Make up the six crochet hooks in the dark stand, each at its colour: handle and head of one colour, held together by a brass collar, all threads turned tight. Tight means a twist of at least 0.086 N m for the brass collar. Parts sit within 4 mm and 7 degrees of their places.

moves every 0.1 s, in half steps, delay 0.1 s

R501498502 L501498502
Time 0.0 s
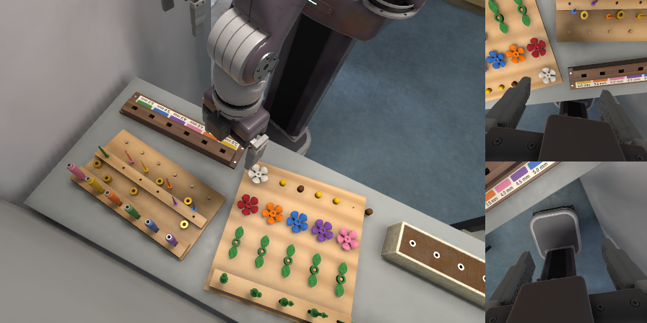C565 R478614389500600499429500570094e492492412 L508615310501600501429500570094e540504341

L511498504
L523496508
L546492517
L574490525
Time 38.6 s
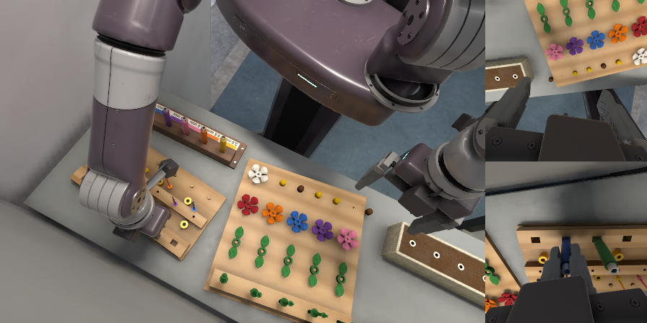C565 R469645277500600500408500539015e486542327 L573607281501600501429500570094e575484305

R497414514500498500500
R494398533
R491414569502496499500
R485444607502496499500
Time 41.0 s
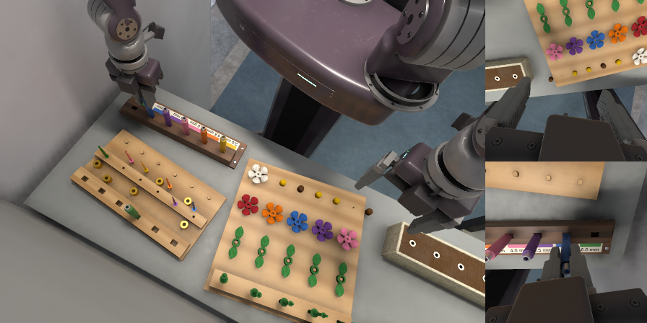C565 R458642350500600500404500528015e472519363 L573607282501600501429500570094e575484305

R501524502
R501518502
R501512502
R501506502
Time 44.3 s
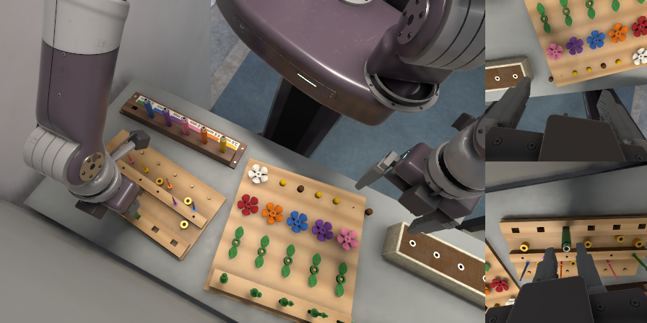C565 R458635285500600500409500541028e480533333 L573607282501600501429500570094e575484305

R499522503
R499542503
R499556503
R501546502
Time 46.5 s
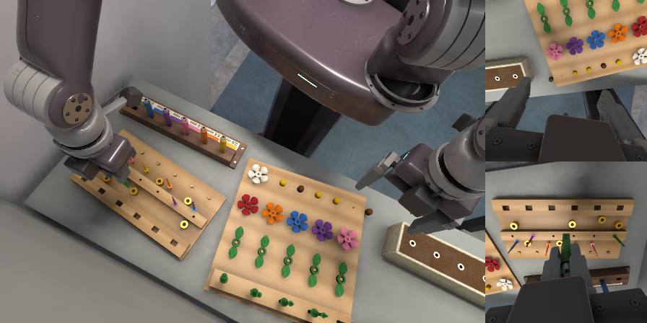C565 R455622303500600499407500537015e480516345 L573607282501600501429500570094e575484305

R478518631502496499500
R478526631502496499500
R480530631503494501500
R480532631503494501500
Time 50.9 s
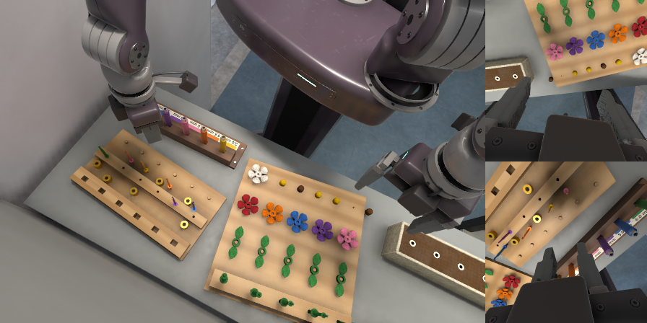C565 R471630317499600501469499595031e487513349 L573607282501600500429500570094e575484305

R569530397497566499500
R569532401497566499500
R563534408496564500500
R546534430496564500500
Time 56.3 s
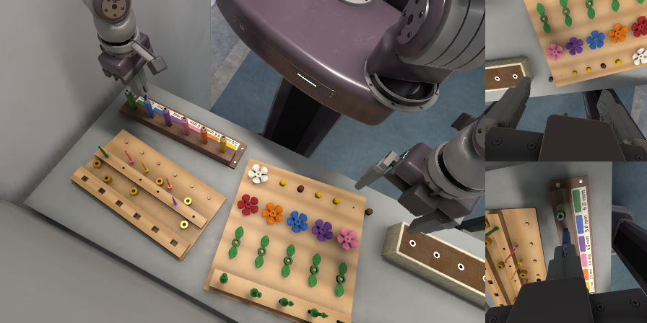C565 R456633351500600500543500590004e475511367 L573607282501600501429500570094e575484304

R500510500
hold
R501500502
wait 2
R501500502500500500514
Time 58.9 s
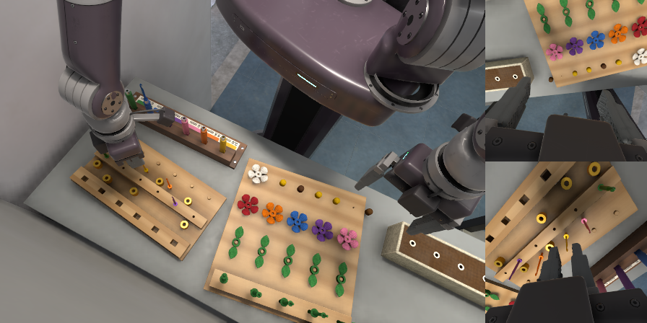C565 R457641312500600500456500590018e477525344 L573607281501600501429500570094e575484304

hold
hold
R501508502
R502520504
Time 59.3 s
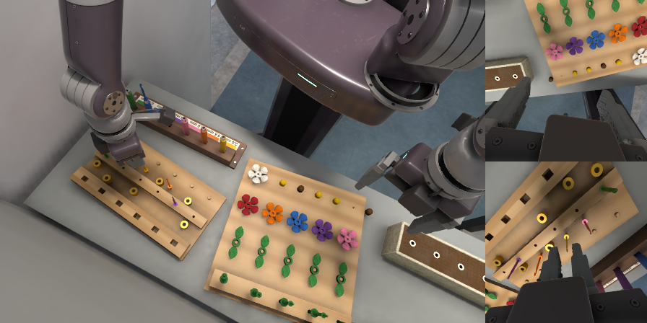C565 R458641312500600500455500589018e477526344 L573607282501600501429500570094e575484304

R502532504
R501540502
R501544502
R502544504
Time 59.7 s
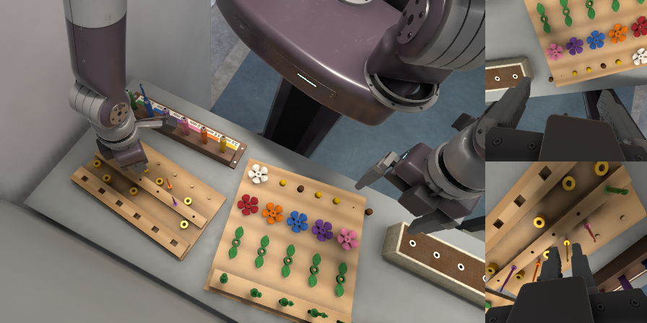C565 R458650312500600500455500589018e476532341 L573607282501600501429500570094e575484304

R502532504
R501518502
R500506500
hold
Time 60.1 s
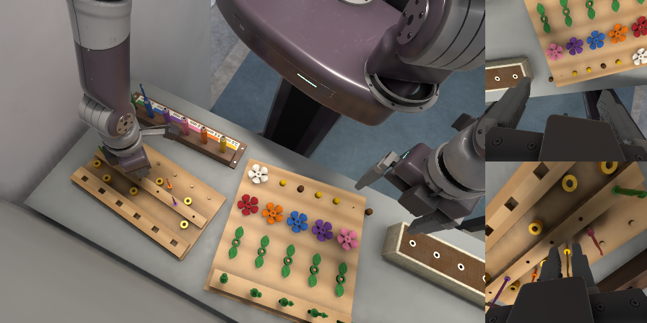C565 R458655312500600500455500589018e475536340 L573607282501600501429500570094e575484304

hold
R499498503499500498482
hold
hold
hold
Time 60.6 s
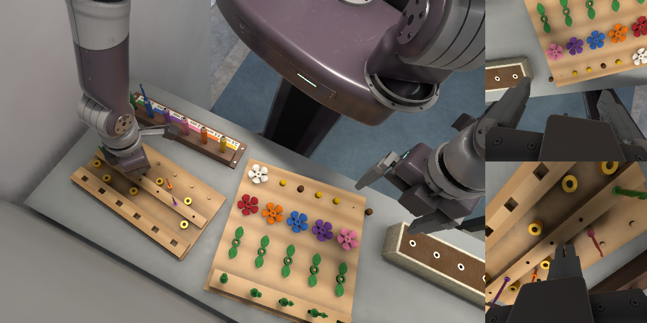C565 R458655312500600500455500589002e475536340 L573607282501600501429500570094e575484304

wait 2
R503474503
R506446504
R518416506
R535398511
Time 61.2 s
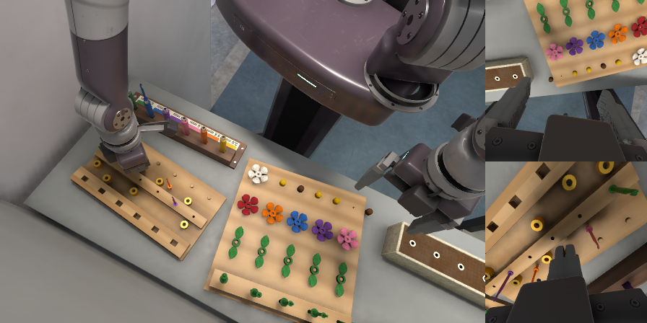C565 R458648312500600499455501589002e477528343 L573607281501600501429500570094e575484304

R564400523
R591418531502502499500
R612444537
R621466539502500499500
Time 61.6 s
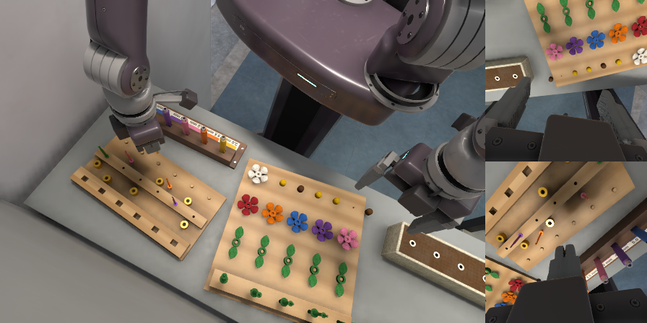C565 R473629317499600499456500590002e490511350 L573607282501600501429500570094e575484304

R621480539
R616488537
R590502531
R560514524
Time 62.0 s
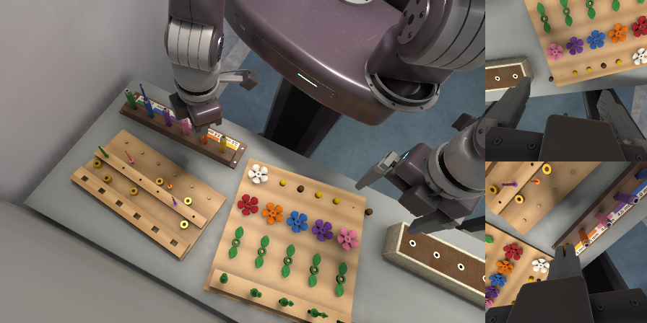C565 R498625324499600500456500590002e504506354 L573607282501600501429500570094e575484304

R531514511
R511506504
hold
hold
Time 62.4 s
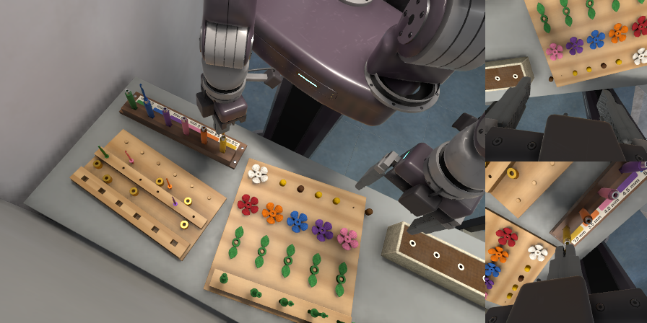C565 R503628326500600500456500590002e506507354 L573607282501600501429500570094e575484304

R502510504
R502518504
R501520502
R499516503
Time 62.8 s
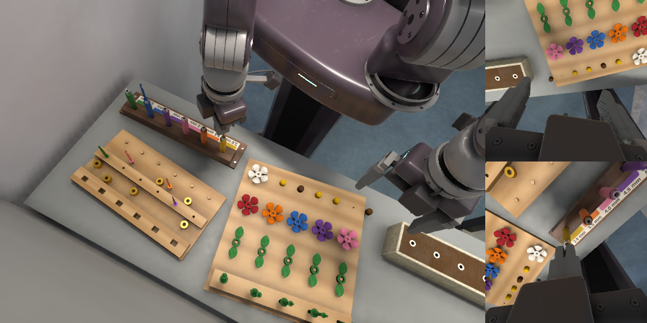C565 R503630326500600500456500590002e506509352 L573607282501600501429500570094e575484304

R499518503
R499520503
R501516502
R501510502
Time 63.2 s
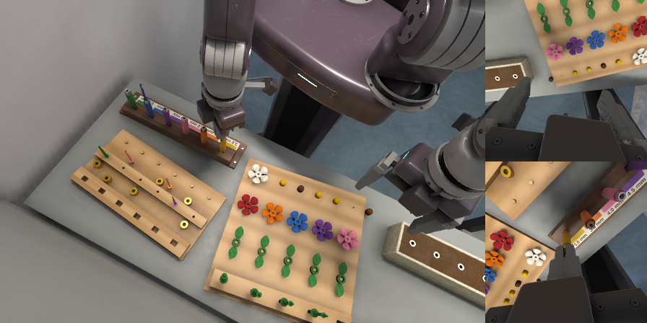C565 R503634326500600500456500590002e505512349 L573607282501600501429500570094e575484304

hold
R499504503
hold
hold
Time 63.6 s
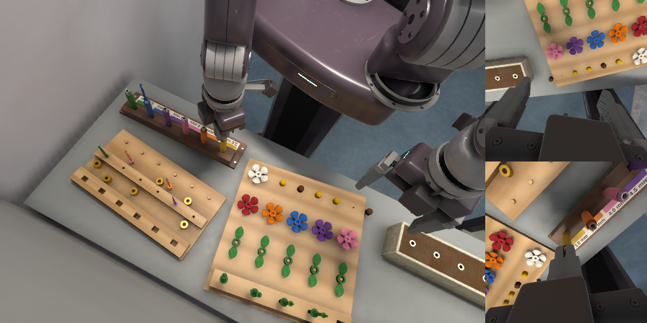C565 R504635326500600500456500590002e505512349 L573607282501600501429500570094e575484304

R499504503500500500516
hold
hold
hold
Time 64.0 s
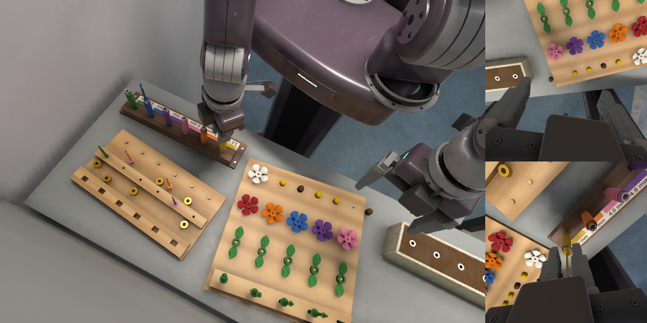C565 R503635326500600500456500590018e505513349 L573607282501600501429500570094e575484304

R499488503
R499468503
R499442503e505460541
R500416500
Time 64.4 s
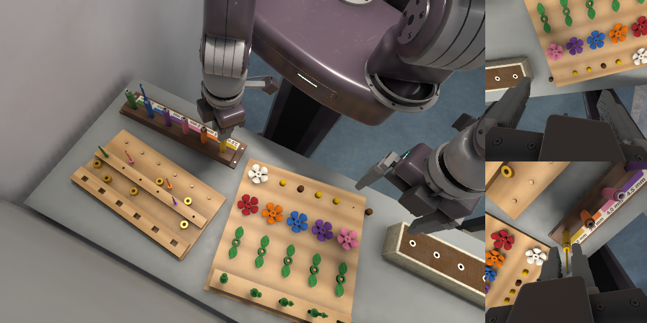C565 R503629326500600500456500590018e506508353 L573607281501600501429500570094e575484304

R485416489
R455438467500498500500
R431478447
R419518437502498499500
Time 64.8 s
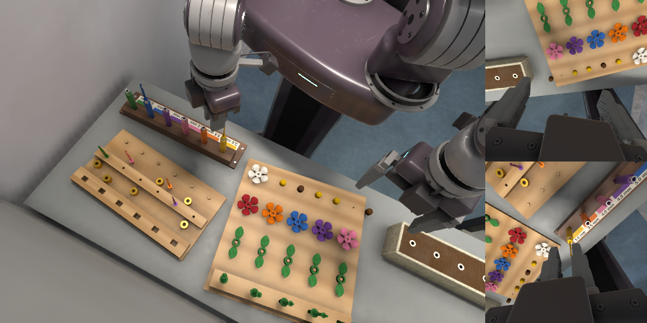C565 R494617318500600500455501589018e502502358 L573607282500600500429500570094e575484305

R415544434
R419556437501498502500
R426566445499498503500
R436576453
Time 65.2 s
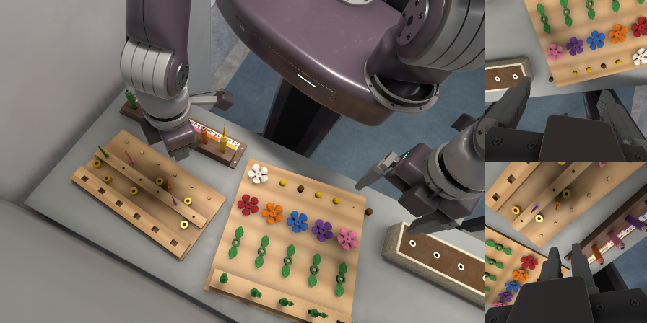C565 R479627307501600501454499589018e492514345 L573607281501600501429500570094e575484305

R454574468496498502500
R475562482496496502500
R491542495
R498518501
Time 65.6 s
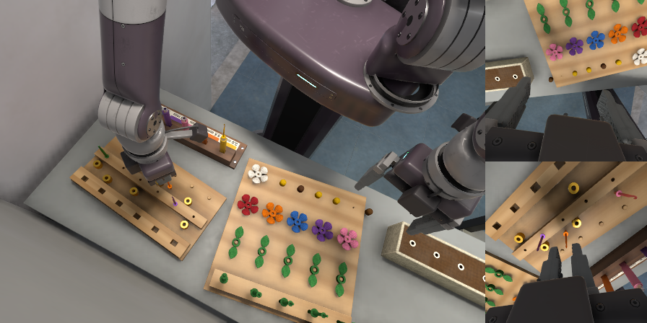C565 R473640302500600500452500588018e487526338 L573607281501600501429500570094e575484305

hold
hold
hold
R500510500
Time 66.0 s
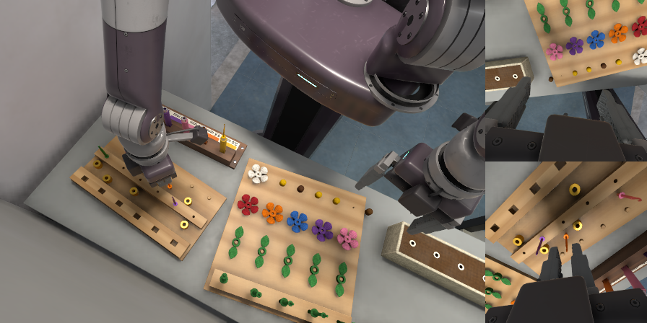C565 R473641302500600500452500588018e487526338 L573607282501600501429500570094e575484305

R500520500
R501532502
R500540504
R500544504500500500500
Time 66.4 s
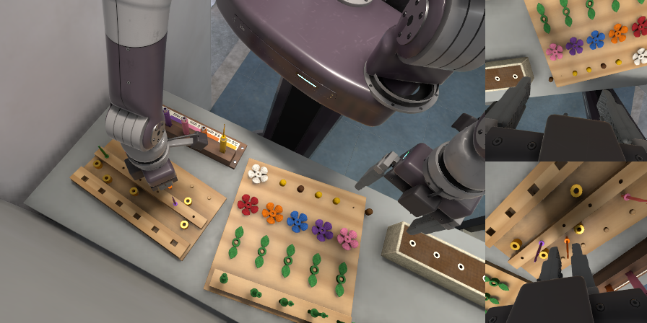C565 R473647302500600500452500588018e486531336 L573607281501600501429500570094e575484305

R501542502
R501530502
R501518502
hold
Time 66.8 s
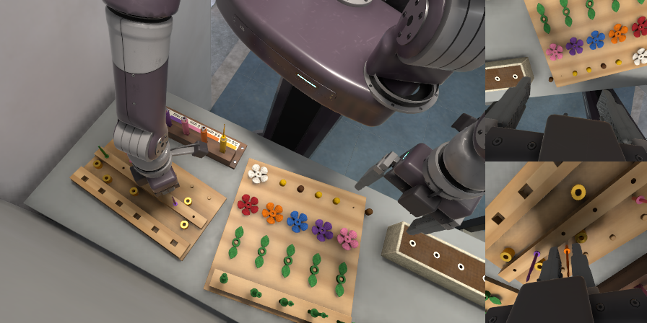C565 R473654302500600500452500588018e485537334 L573607281501600501429500570094e575484305

R501502502
hold
R499498503500500500482
hold
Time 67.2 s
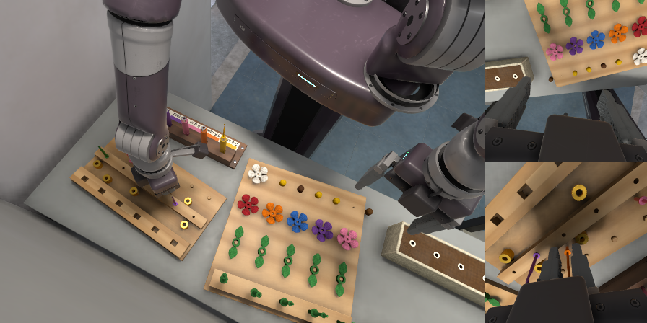C565 R473655302500600500452500588003e485537334 L573607281501600501429500570094e575484305

hold
hold
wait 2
R502476504
R504448505
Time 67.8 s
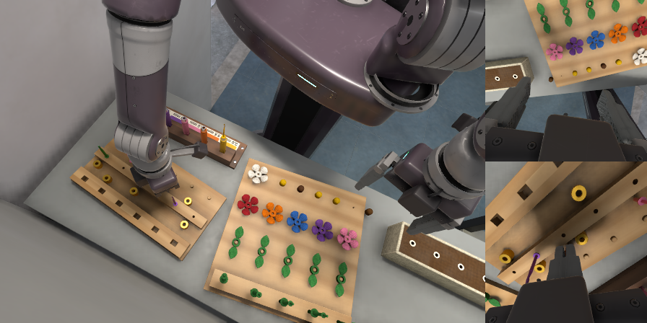C565 R473652302500600500452500588002e485536334 L573607281501600501429500570094e575484305

R513420520
R524406542
R541412570
R556430589
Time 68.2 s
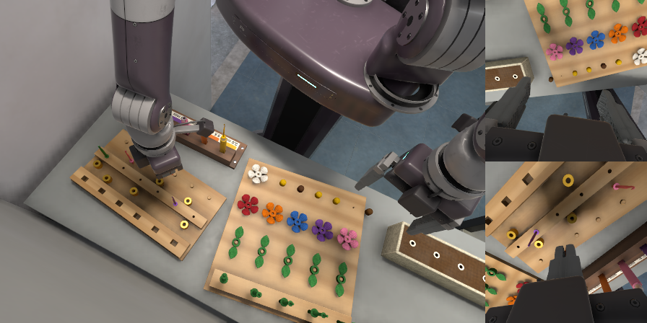C565 R478636309500600499452501588002e490519343 L573607282501600501429500570094e575484304

R560444600
R560454599
R547476580
R533496556
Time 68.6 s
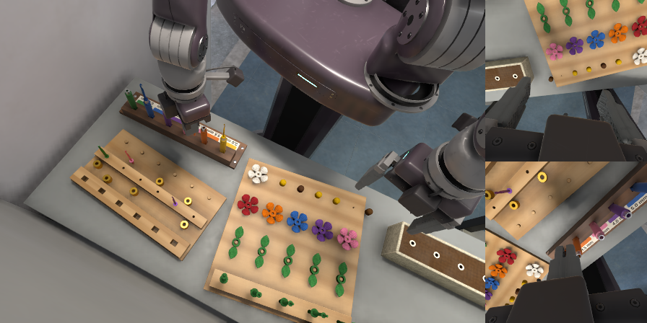C565 R489627328499600499452500588002e498506356 L573607282501600501429500570094e575484304

R517504530
hold
hold
hold
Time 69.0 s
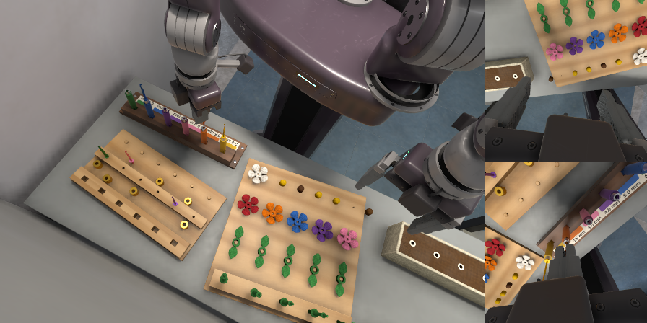C565 R492628332500600500452500588002e498506357 L573607282501600501429500570094e575484305

R498510501
R500518500
R501520502
R501516502
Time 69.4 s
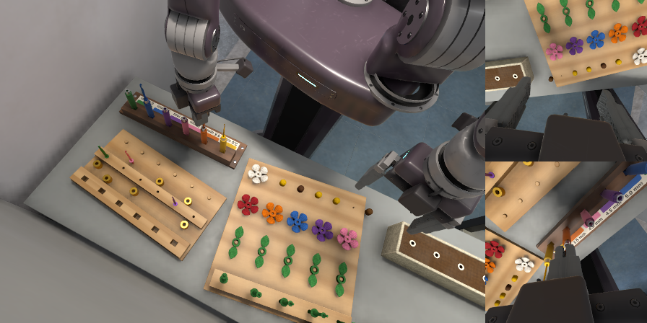C565 R492631332500600500452500588002e498508355 L573607282501600501429500570094e575484305

R499518503
R499520503
R499516503
R500510500
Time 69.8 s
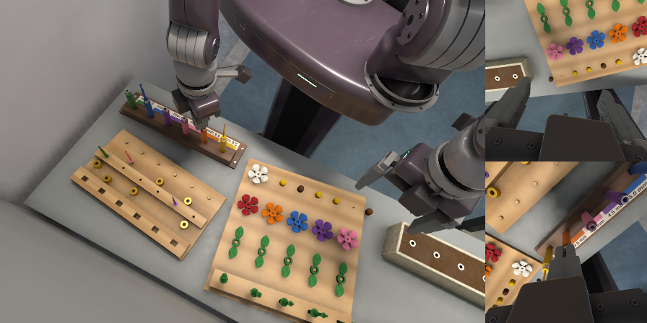C565 R491635332500600500452500588002e497511352 L573607282501600501429500570094e575484305

hold
hold
hold
R500502504500500500516
hold
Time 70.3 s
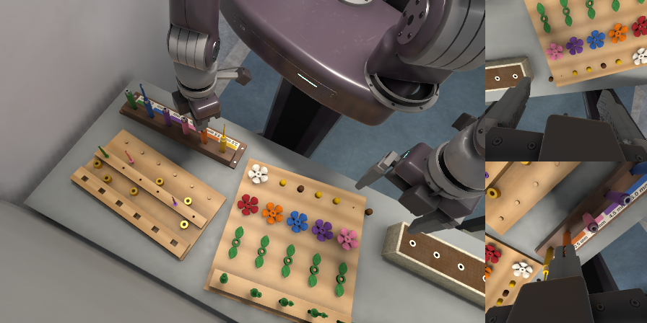C565 R491635331500600500452500588005e497512352 L573607282501600501429500570094e575484304

hold
hold
R501488502
R501468502
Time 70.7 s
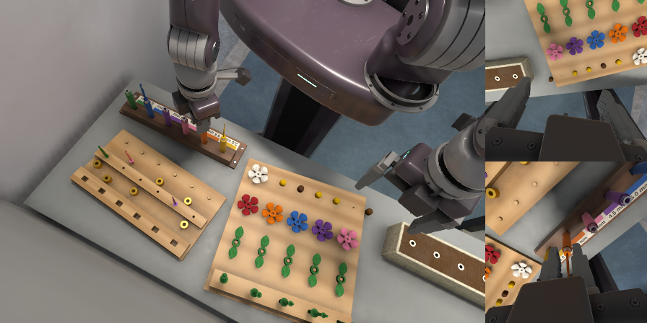C565 R491635332500600500452500588018e497511352 L573607282501600501429500570094e575484305

R500440500
R498410501
R478416494
R441450484
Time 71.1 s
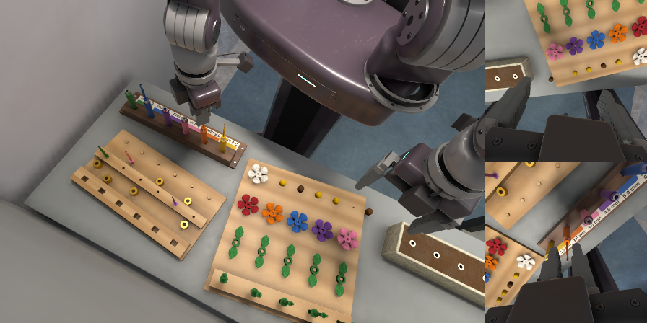C565 R491621331500600500452500588018e499500362 L573607282501600501429500570094e575484304

R412496472
R399534467
R397556468
R398562470
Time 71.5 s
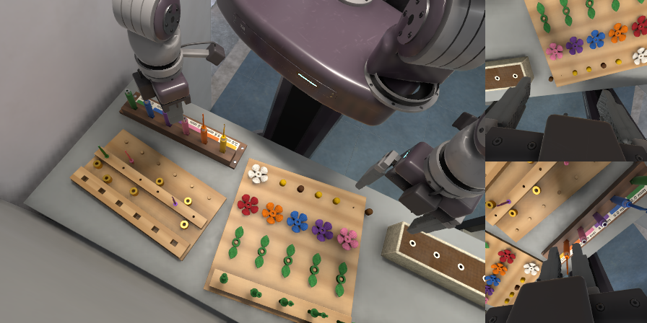C565 R473622326501600500452500588018e487507356 L573607282500600500429500570094e575484305

R400562471
R404562474
R421558479
R448550485
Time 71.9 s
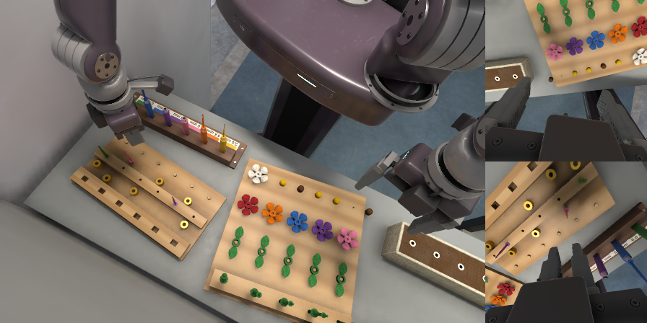C565 R453635319501600501452500588018e474521349 L573607282501600500429500570094e575484305

R473536494
R491516499
hold
hold
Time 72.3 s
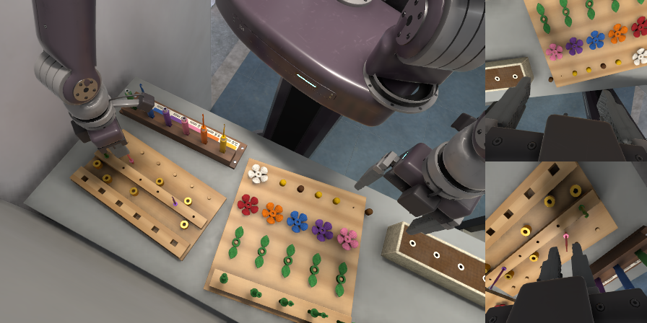C565 R448641318500600501452500588018e471525347 L573607282501600501429500570094e575484305

hold
R498510501
R498520501
R498532501
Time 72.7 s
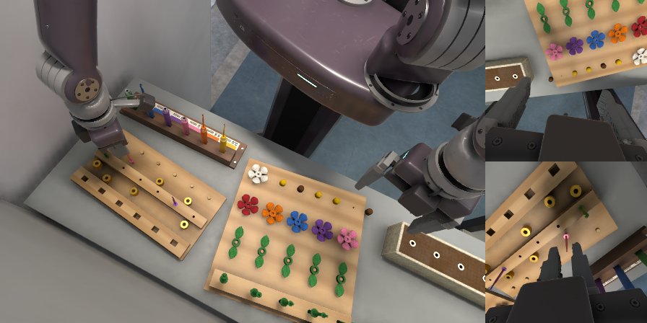C565 R448642318500600500452500588018e471527346 L573607282501600501429500570094e575484305

R501540502
R502544504
R501542502
R501532502
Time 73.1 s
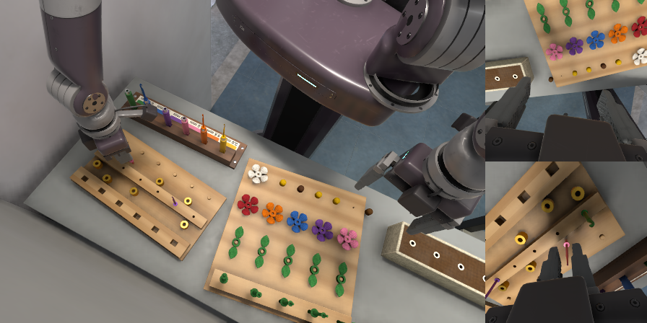C565 R448651318500600501452499588018e469534344 L573607282501600501429500570094e575484305

R501518502
R501506502
hold
hold
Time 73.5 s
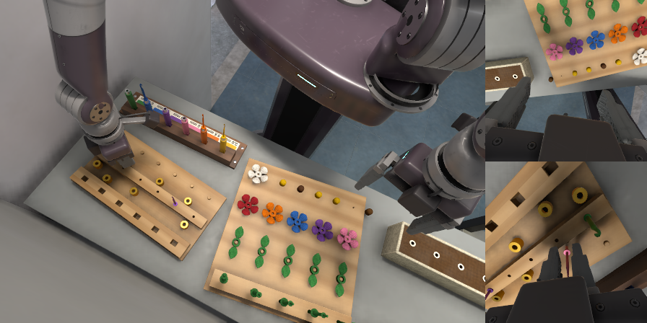C565 R448655318500600500452500588018e468536344 L573607282501600501429500570094e575484305

R501498502500500500482
hold
hold
hold
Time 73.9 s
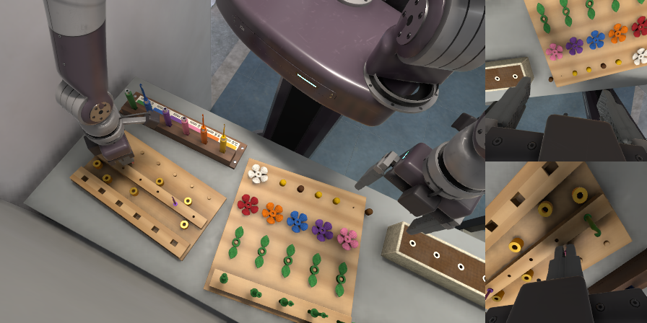C565 R448655318500600500452499588003e468536344 L573607282501600501429500570094e575484305

hold
hold
R501474502
R506446504
R522416515
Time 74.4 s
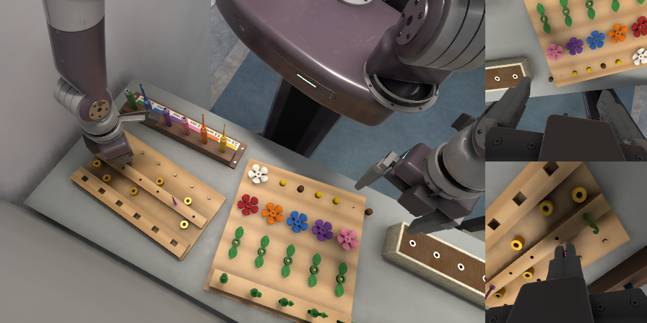C565 R448649318499600500452500588003e470532345 L573607281501600501429500570094e575484305

R543402529
R572408545
R592426558
R602444565
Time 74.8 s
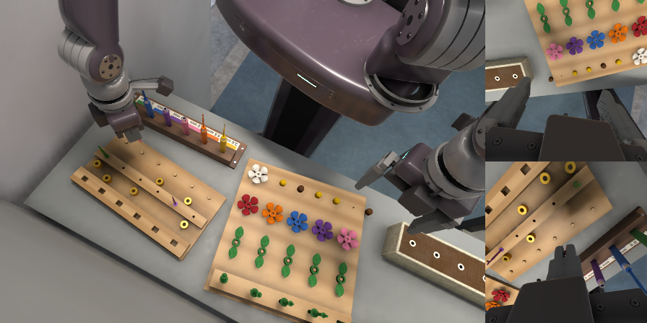C565 R461632326499600499452500588003e481513353 L573607282501600501429500570094e575484305

R602460565
R582482554
R556502539
R528508521
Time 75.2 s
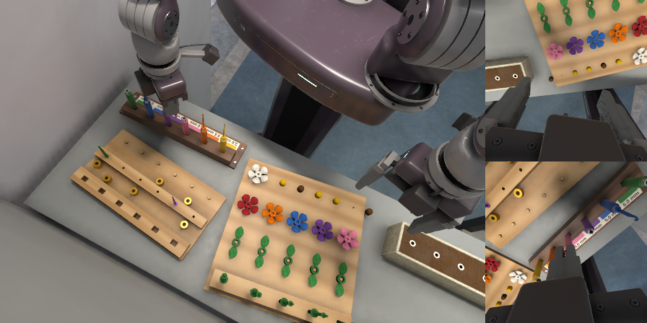C565 R478627337499600500452500588003e490506359 L573607282501600501429500570094e575484304

R509504507
hold
hold
R501508502e500506500
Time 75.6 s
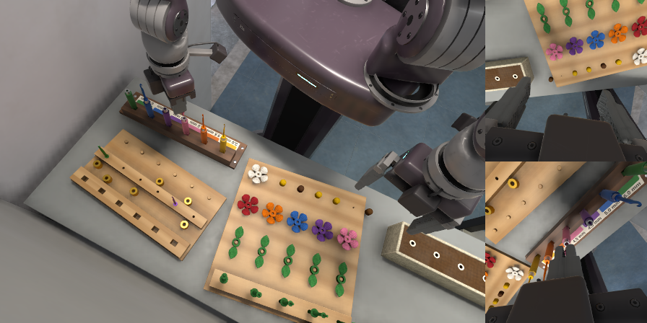C565 R479628337500600500452500588003e491506359 L573607282501600501429500570094e575484305

R503516501e498516496 Le500502504
R503518501
R500514500
R501518502
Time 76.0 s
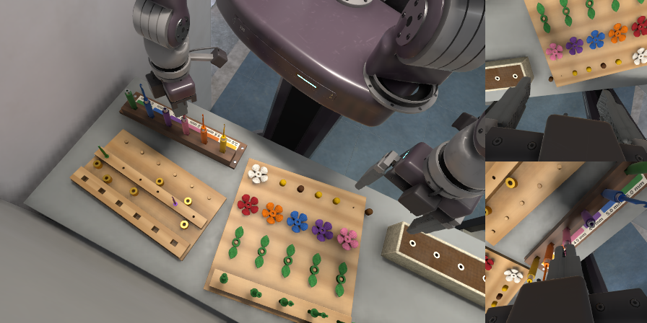C565 R480631337500600500452500588003e490509358 L573607282501600501429500570094e575484305

R501520502
R499516503
R499510503
R501506502
